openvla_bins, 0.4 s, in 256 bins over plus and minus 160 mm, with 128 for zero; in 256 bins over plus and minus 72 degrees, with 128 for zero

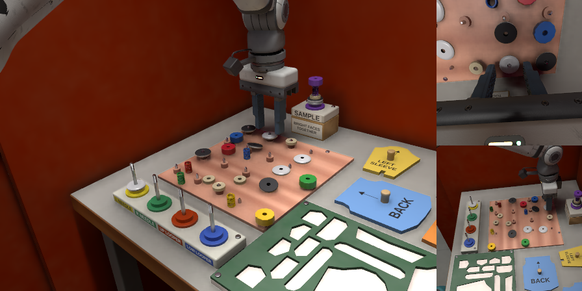R 105 -42 806, 9 89 45, -70 -26 67, 41. Base. Camera 368, -9 -89 -45

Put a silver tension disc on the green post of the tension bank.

129 137 133 128 128 128 95 128 128 128
